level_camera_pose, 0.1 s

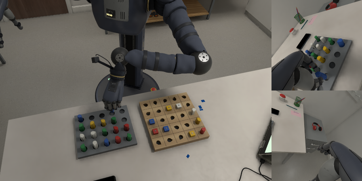R -473 464 638, 0 100 0, -30 0 -96, 96, tips 15 -12 123, 21 106 124, 4 106 125, -13 107 122, -28 104 102. L -98 711 486, 0 100 1, 29 -1 96, 5, tips 15 -32 124, 16 -61 125, 7 -43 74, -10 -40 66, -22 -39 59. Camera 1526, 1 78 63, 100 -1 0
R382616409500600500470500404096t500500500i500500500m500500500r500500500l500500500 L476678372500600501529499596005t500500500i500500500m500500500r500500500l500500500

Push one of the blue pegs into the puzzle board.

L482671372500600501540499592000t501487496i502513496m500500497r500500498l501500498
